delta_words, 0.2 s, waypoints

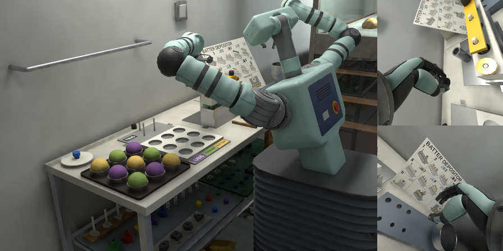R 368 320 1813, 0 100 0, -74 0 67, 35, tips 13 15 104, 20 63 105, 6 63 105. L -14 410 1533, -18 98 -1, 1 -1 -100, 15, tips 13 -25 104, 20 -52 105, 5 -53 105. Base. Camera 592, -1 37 93, 100 4 0

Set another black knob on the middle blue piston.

R right 0 open 1t500499500i500500500m500500500 L right 46 up 18 away 17 ccw 3 close 15t502482494i498510496m500509496 B500500500
